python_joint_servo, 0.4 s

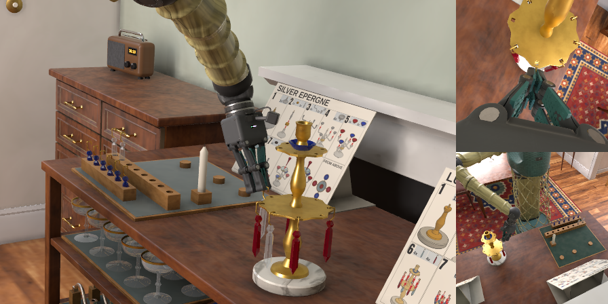R joints 101 57 53 106 67 77 129, 715 -453 180, 11 -41 -91, -96 -27 1, 1. Torso joints 846. Base. Camera -111 -1728 657, 49 83 -26, 87 -49 7
arm.servo_j([1.763, 1.000, 0.929, 1.848, 1.165, 1.342, 2.254])
arm.gripper.move(0.001)
torso.move(0.846)
base.move(0.000, 0.000, 0.000)

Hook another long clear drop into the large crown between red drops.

arm.servo_j([1.755, 1.001, 0.925, 1.828, 1.164, 1.329, 2.247])
arm.gripper.move(0.000)
